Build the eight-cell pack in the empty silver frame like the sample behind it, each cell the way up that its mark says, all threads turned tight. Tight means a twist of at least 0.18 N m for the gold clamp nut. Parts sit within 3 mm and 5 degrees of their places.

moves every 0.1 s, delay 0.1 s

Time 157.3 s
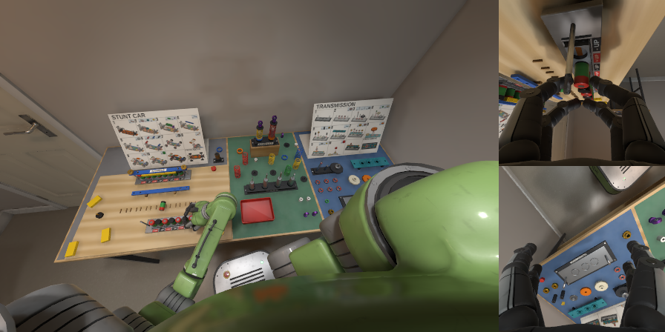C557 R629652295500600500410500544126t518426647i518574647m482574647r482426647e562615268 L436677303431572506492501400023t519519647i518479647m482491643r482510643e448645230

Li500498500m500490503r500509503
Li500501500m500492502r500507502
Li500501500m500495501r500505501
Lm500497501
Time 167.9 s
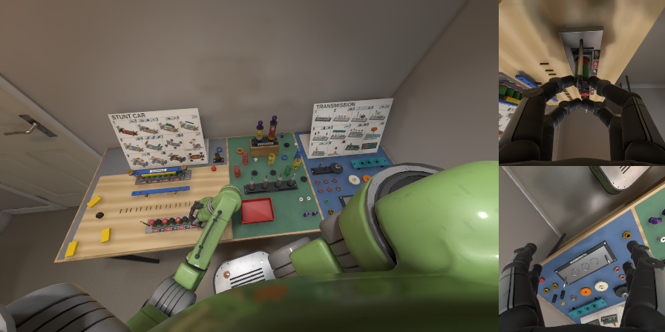C557 R629652295500600500410500544126t518426647i518574647m482574647r482426647e562615268 L443675304435576500501501400017t519516646i518483647m482494643r482507643e450635235

L500502499501501503500
L500503499
L500503499
L500502499
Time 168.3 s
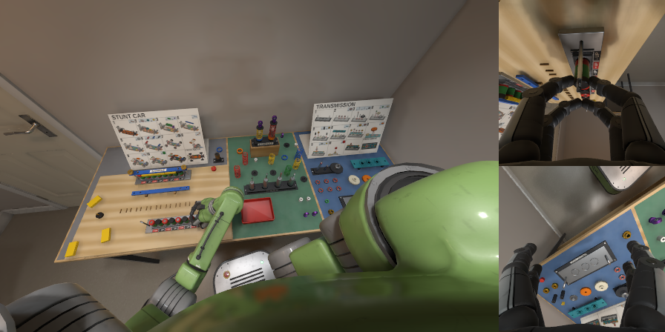C557 R629652295500600500410500544126t518426647i518574647m482574647r482426647e562615268 L443676304432574501500502400017t519516646i518483647m482494643r482507643e450636235

L500501499
L500502499
L499503499500500499500
L498502500500500497500
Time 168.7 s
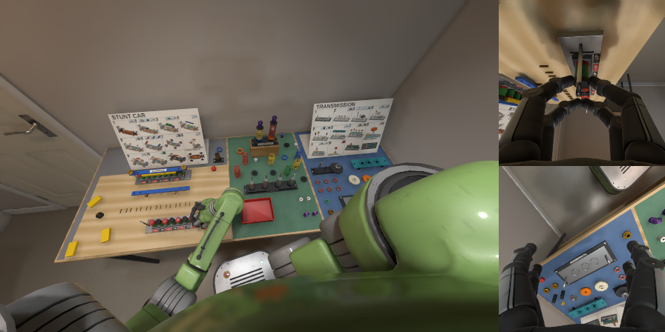C557 R629652295500600500410500544126t518426647i518574647m482574647r482426647e562615268 L444677304433574501500502400017t519516646i518483647m482494643r482507643e450636235

L497501500500500495500
L497501499500500496500
hold
hold
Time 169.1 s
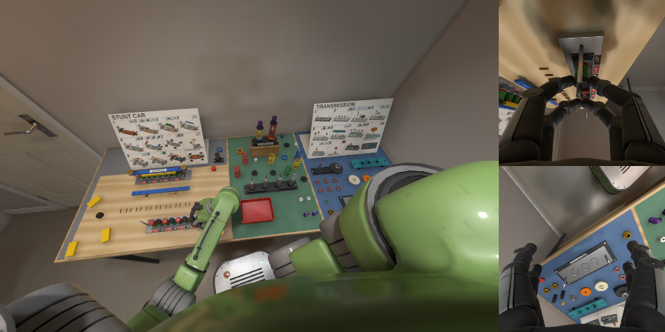C557 R629652295500600500410500544126t518426647i518574647m482574647r482426647e562615268 L443677304437577501500502400017t519516646i518483647m482494643r482507643e450637234

Lt500493497i500512496m500502499r500497499
Lt500498499i500504499m500501500r500499500
Lt500501500i500499500m500499500r500501500
Lt500501500r500501500
Lt500502500i500498500m500498500r500502500
Lt500502500i500498500m500497500r500503500
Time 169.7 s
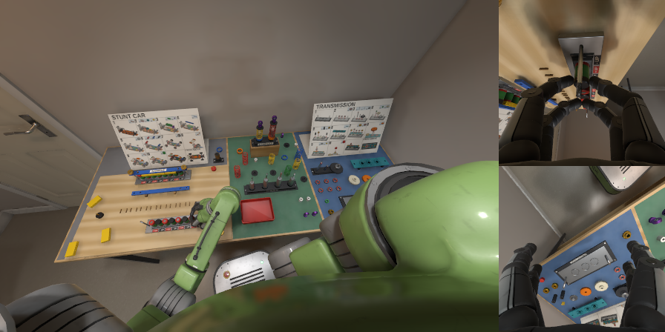C557 R629652295500600500410500544126t518426647i518574647m482574647r482426647e562615268 L443677304437577501500502400021t519518647i518481647m482493643r482508643e450637234

Lt500505500i500495500m500492501r500508501
Lt500504500i500497499m500489502r500510502
Lm500489503r500510503
Lm500492502r500507502
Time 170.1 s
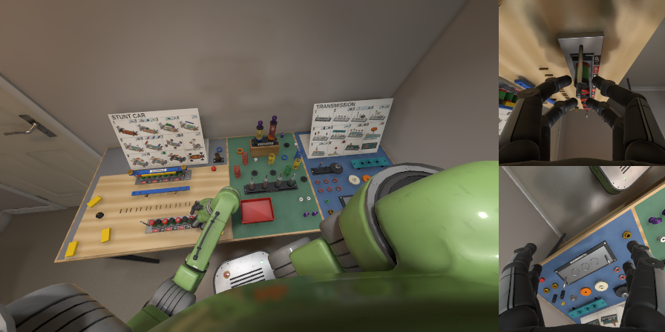C557 R629652295500600500410500544126t518426647i518574647m482574647r482426647e562615268 L443677304437577501500502400029t519522647i518477647m482485644r482516644e450637234

Lr500505502
Lm500497501
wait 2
L499498499500501500500
L499492501500505499500
